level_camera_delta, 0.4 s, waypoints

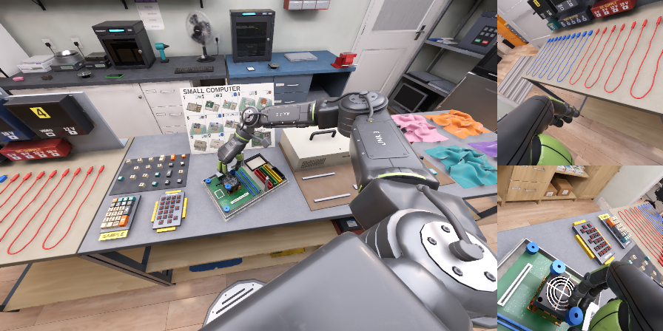R -63 495 416, 1 100 0, -85 1 -52, 23, tips 11 26 124, 26 62 125, 8 65 125, -11 42 57, -22 41 52. L -567 357 -11, 0 100 0, 89 -1 -46, 96, tips 15 12 123, 21 -106 124, 4 -106 125, -13 -107 122, -28 -104 102. Base. Head -28 48. Camera 576, 0 74 67, 100 0 0

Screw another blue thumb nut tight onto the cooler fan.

R501501499499439500505t503500500i498506500m499503500r500498507l500499505 L500500500 B500500500
